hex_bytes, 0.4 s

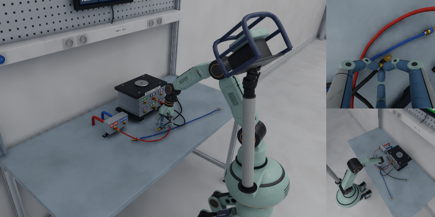R 31 970 1427, -22 96 -16, -90 -14 42, 10, tips 0 -13 133, 12 7 129, -10 8 133. Base. Camera 1009, 2 51 86, 100 -4 0

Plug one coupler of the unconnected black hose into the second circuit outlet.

82A81775B800800800FFF8008107F97F57F47FA8107FE7F1800800800
